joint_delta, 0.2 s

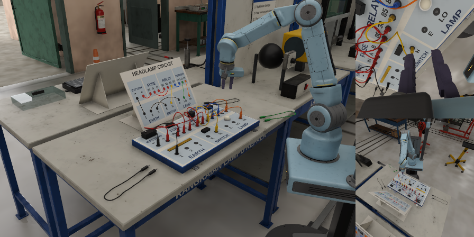R joints 43 18 37 108 -35 66 59, 489 -112 192, 4 -7 -100, -97 -26 -2, 23. Torso joints 515. Base. Camera 335 1231 666, 24 -87 -43, -96 -27 0

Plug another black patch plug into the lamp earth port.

R574556502412552585455500
